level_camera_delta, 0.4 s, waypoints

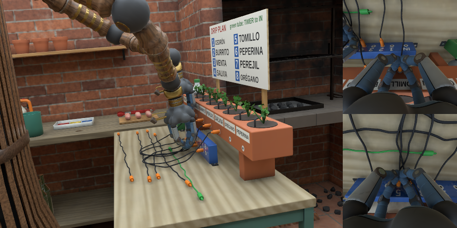R 30 394 1253, 15 99 4, 52 -11 85, 1, tips 0 -11 177, 9 0 175, 0 9 176, -11 -4 176. L 48 305 1441, 17 98 3, -80 12 59, 4, tips 0 13 177, 8 2 175, 3 -10 176, -8 3 175. Base. Camera 434, -2 20 98, 100 9 0

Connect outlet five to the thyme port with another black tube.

R510500500500501496499t500522484i469501475m500467472r533503474 L507500502500500498496t500476483i469498475m498534473r531497474 B501500500
